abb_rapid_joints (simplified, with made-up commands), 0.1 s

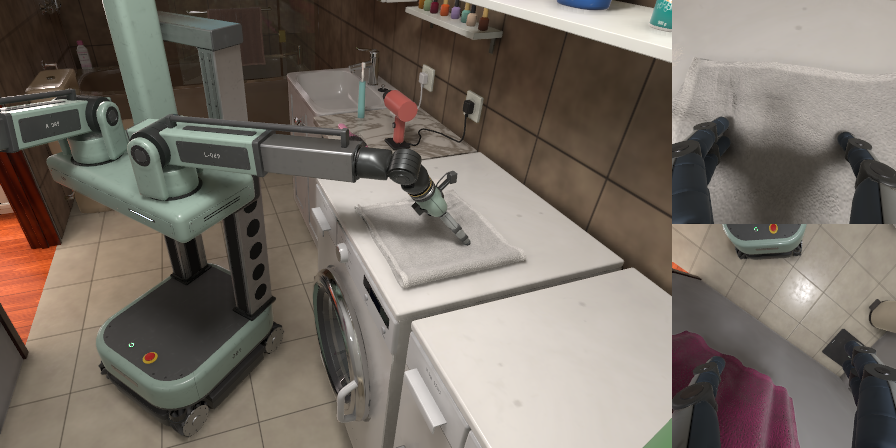R joints -22 103 261 0 -103 -67, 664 84 927, 0 0 -100, 0 100 0, 126, tips 0 -75 146, 12 74 147, -12 74 147. L joints 103 94 198 -30 -69 138, -219 846 872, -54 30 -78, 55 84 -5, 120, tips 0 69 146, 12 -68 147, -12 -68 147. Torso joints 512. Camera 695 1103 1497, -69 -44 -57, -54 84 1
T_ROB_R: MoveAbsJ [-22.5,102.8,261.4,0.0,-102.8,-67.5], v10, fine, tool0;
T_ROB_R: g_MoveTo 126.1;
T_ROB_R: Set_thumb [0.0,-74.9,145.6];
T_ROB_R: Set_index [11.5,73.6,146.7];
T_ROB_R: Set_middle [-11.5,73.6,146.7];
T_ROB_L: MoveAbsJ [102.8,94.0,198.1,-29.6,-68.9,137.6], v10, fine, tool0;
T_ROB_L: g_MoveTo 119.8;
T_ROB_L: Set_thumb [0.0,69.0,146.1];
T_ROB_L: Set_index [11.5,-67.6,146.7];
T_ROB_L: Set_middle [-11.5,-68.1,146.6];
Set_torso [511.5];

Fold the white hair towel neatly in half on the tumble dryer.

T_ROB_L: MoveAbsJ [102.8,94.9,200.1,-29.6,-69.9,137.1], v80, fine, tool0;
T_ROB_L: g_MoveTo 118.7;
T_ROB_L: Set_thumb [0.0,69.5,145.6];
T_ROB_L: Set_index [11.5,-67.9,146.6];
T_ROB_L: Set_middle [-11.5,-65.7,147.3];
